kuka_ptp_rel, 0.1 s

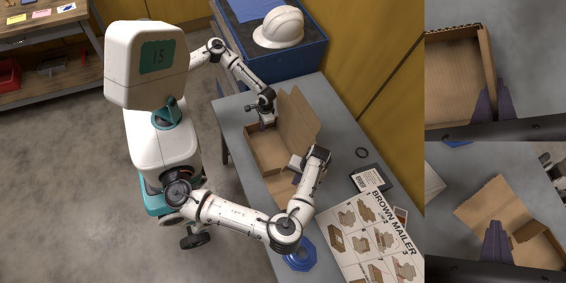R joints 104 43 -111 91 104 -78 0, 491 -233 902, -5 4 -100, -70 71 6, 0. L joints 87 25 -107 85 88 -71 62, 496 112 797, 2 0 -100, -1 100 0, 9. Torso joints 344. Base. Camera 107 -506 1928, 10 48 -87, 96 -29 -6

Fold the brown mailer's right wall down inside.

R: PTP_REL {A1 -0.40, A2 1.46, A3 -0.43, A4 0.19, A5 -0.88, A6 0.89, A7 2.74}
L: GRIP(0.0)
